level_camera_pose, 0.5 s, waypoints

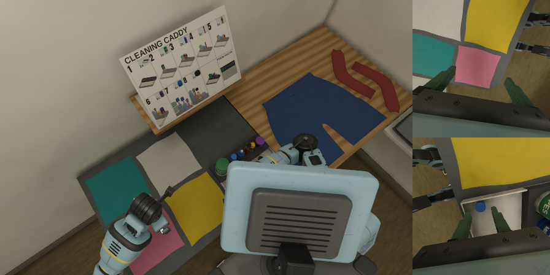R 161 1139 197, 0 100 1, -61 -1 79, 45. L -169 926 94, 0 100 0, 60 0 -80, 110. Base. Camera 1210, 0 92 40, 100 0 0
R540785299500600501439499579045 L458731274500600500560500420110 B500500500

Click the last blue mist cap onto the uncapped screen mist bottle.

R541796299500600501440499580042
